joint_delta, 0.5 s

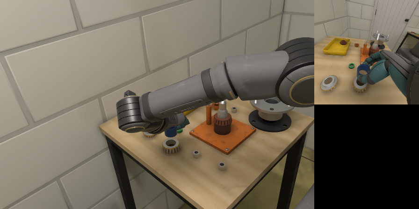R joints -50 49 -16 65 148 -91 -9, 513 190 79, 52 -25 -82, -43 -90 1, 30, tips 12 18 104, 20 60 105, 6 60 105. Torso joints 448. Base. Camera 67 562 504, 69 -52 -51, -65 -75 -12

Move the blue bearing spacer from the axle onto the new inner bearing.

R510521520485493505515485t501516496i499491498m500491497 B500500500
